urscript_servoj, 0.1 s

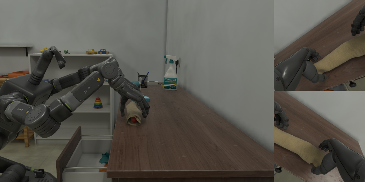R joints 117 46 -48 74 71 -90 20, 723 -321 839, 0 16 -99, 100 6 1, 76, tips 15 2 124, 21 92 125, 4 92 125, -12 93 122, -28 93 108. L joints 141 -12 -88 47 75 -81 66, 714 -137 836, 3 -9 -100, -100 -7 -2, 62, tips 15 -8 124, 21 -85 125, 4 -85 125, -12 -86 122, -28 -88 110. Torso joints 16. Base. Camera 706 -1235 1108, 3 98 -18, 100 -3 1
servoj([2.0503, 0.7952, -0.8423, 1.2908, 1.2316, -1.5723, 0.3572]) # right
rq_move(54) # right
set_thumb([0.015, 0.002, 0.124]) # right
set_index([0.021, 0.092, 0.125]) # right
set_middle([0.004, 0.092, 0.125]) # right
set_ring([-0.012, 0.093, 0.122]) # right
set_little([-0.028, 0.093, 0.108]) # right
servoj([2.4535, -0.2034, -1.5332, 0.8232, 1.3030, -1.4219, 1.1508]) # left
rq_move(90) # left
set_thumb([0.015, -0.008, 0.124]) # left
set_index([0.021, -0.085, 0.125]) # left
set_middle([0.004, -0.085, 0.125]) # left
set_ring([-0.012, -0.086, 0.122]) # left
set_little([-0.028, -0.088, 0.110]) # left
set_torso([0.016])
set_base([0.000, 0.000, 0.0000])

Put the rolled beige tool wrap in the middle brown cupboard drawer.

servoj([2.0325, 0.8027, -0.8405, 1.3073, 1.2306, -1.5623, 0.3639]) # right
rq_move(53) # right
set_thumb([0.015, 0.001, 0.124]) # right
set_little([-0.028, 0.094, 0.108]) # right
servoj([2.4431, -0.1954, -1.5371, 0.8438, 1.2949, -1.4176, 1.1652]) # left
rq_move(91) # left
set_thumb([0.015, -0.009, 0.124]) # left
set_index([0.021, -0.086, 0.125]) # left
set_middle([0.004, -0.086, 0.125]) # left
set_base([0.000, 0.000, -0.0001])
